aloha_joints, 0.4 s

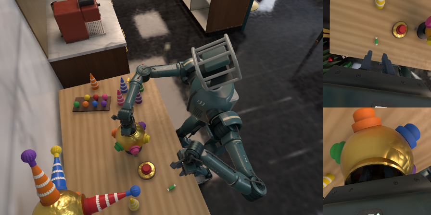R joints 98 7 -97 69 -80 88 -89, 520 2 154, -1 0 -100, -50 -87 0, 29. L joints 125 85 -94 130 103 -101 46, 334 338 268, 24 -1 -97, -1 -100 1, 29. Torso joints 334. Base. Camera 530 688 1334, -17 -56 -81, -95 30 -1
[2.185, 1.492, -1.647, 2.271, 1.789, -1.766, 0.795, 0.26, 1.711, 0.129, -1.688, 1.198, -1.400, 1.535, -1.560, 0.27, 0.334, 0.000, 0.000, 0.000]

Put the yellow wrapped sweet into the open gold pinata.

[2.185, 1.492, -1.647, 2.271, 1.790, -1.766, 0.794, 0.26, 1.802, 0.115, -1.630, 1.149, -1.343, 1.639, -1.583, 0.27, 0.335, 0.000, 0.000, 0.000]
